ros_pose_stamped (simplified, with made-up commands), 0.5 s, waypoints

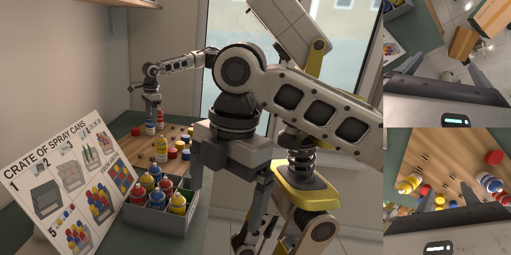R 499 -370 164, 0 1 -100, 37 -93 -1, 63. L 386 394 308, 0 0 -100, -57 82 0, 110. Base. Camera 496 709 566, -15 -91 -38, -99 14 6
right_pose: {position: {x: 0.4988, y: -0.3704, z: 0.1637}, orientation: {x: -0.982, y: -0.187, z: 0.000, w: 0.003}}
right_gripper: {position: 0.0627}
left_pose: {position: {x: 0.3857, y: 0.3944, z: 0.3082}, orientation: {x: -0.296, y: 0.955, z: 0.000, w: 0.001}}
left_gripper: {position: 0.1100}
base: {forward: 0.0000, left: 0.0000, turn_left: 0.000}

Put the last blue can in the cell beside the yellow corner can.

right_pose: {position: {x: 0.5034, y: -0.5195, z: 0.1538}, orientation: {x: -0.982, y: -0.187, z: 0.000, w: 0.001}}
left_pose: {position: {x: 0.3859, y: 0.3944, z: 0.3083}, orientation: {x: -0.296, y: 0.955, z: 0.000, w: 0.001}}
